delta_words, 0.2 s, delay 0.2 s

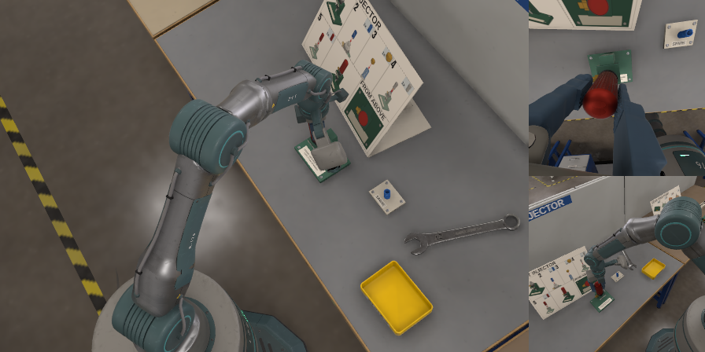R -102 1510 793, -1 100 0, 14 0 -99, 39. Base. Camera 1680, -14 90 41, 99 16 0

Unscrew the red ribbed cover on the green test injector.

R right 9 away 3 ccw 27 tipright 1 open 15 B500500500
